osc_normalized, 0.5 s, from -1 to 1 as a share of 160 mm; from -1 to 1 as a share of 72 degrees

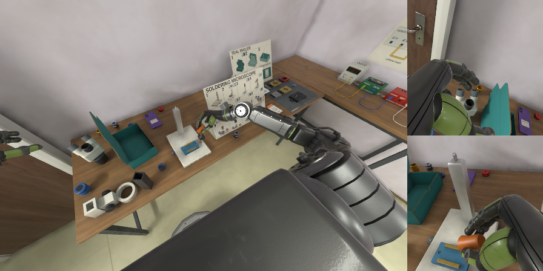R 472 -237 151, -3 68 -73, 100 5 0, 18, tips 16 27 124, 24 59 126, 6 61 125, -10 43 56, -22 42 51. L 470 263 386, 52 -64 -57, -78 -63 0, 68, tips 15 -5 125, 24 -88 126, 6 -88 125, -10 -40 65, -21 -39 59. Base. Head -29 53. Camera 87 -36 665, 53 -30 -80, -49 -87 0

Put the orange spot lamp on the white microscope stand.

[0.003, 0.007, -0.122, -0.002, 0.000, 0.011, 0.93, 0.000, 0.000, 0.000, 0.000, 0.000, 0.000, 0.000, 0.000, 0.000, 0.000, 0.000, 0.000, 0.000, 0.000, 0.000, 0.000, 0.000, 0.000, 0.000, 0.000, 0.000, -0.41, 0.000, 0.000, 0.000, 0.000, 0.000, 0.000, 0.000, 0.000, 0.000, 0.000, 0.000, 0.000, 0.000, 0.000, 0.000, 0.000, 0.000, 0.000, 0.000, 0.000]
